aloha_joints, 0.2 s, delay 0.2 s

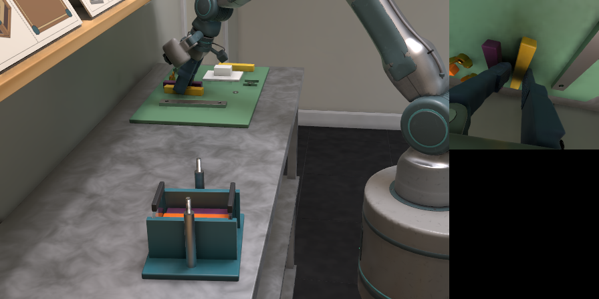R joints 11 32 87 13 38 -29, 722 -101 32, 41 6 -91, -16 99 0, 25. Torso joints 16. Base. Camera -118 1296 574, 41 -81 -41, -90 -44 -2
[0.196, 0.560, 1.511, 0.233, 0.671, -0.513, 0.28, 0.016, 0.000, 0.000, 0.000]

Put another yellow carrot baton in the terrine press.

[0.193, 0.558, 1.516, 0.229, 0.663, -0.503, 0.13, 0.016, 0.000, 0.000, 0.000]
